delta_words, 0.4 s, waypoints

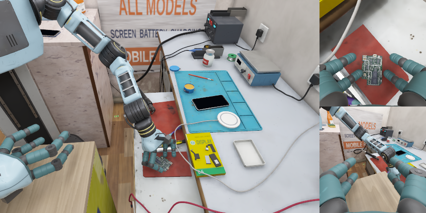R -228 351 263, 34 21 92, 94 -13 -32, 66, tips 19 -41 131, 19 42 131, -19 41 131, -19 -41 131. L 40 617 371, 44 83 -34, -61 0 -79, 60, tips 19 38 120, 19 -38 120, -19 -28 119, -19 30 119. Camera 637, 3 68 73, 100 -4 0

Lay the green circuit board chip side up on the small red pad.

R right 1 tipaway 0 close 1t500500500i500500500m500500500r500500500 L left 2 away 3 tipaway 0 open 1t500499499i500500500m500478502r500520502
